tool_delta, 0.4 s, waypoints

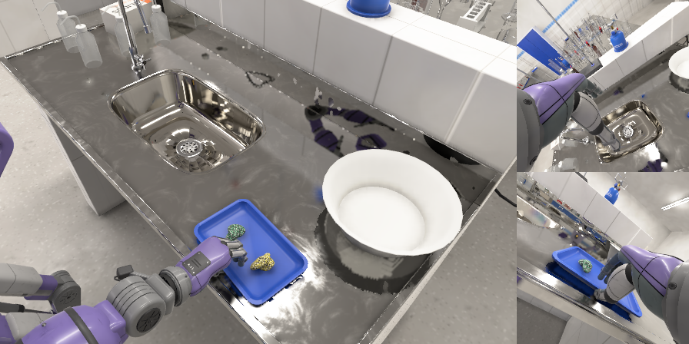R -61 678 384, 36 87 35, 61 -50 61, 20, tips 15 29 124, 21 64 125, 4 64 125, -12 64 122. L -228 207 726, 0 100 0, -72 0 -70, 96, tips 15 12 123, 21 -106 124, 4 -106 125, -13 -107 122. Camera 1556, 0 73 68, 100 -1 0

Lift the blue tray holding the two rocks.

R500495502500500500495t500499500i500493500m500493500r500492500 L500499500
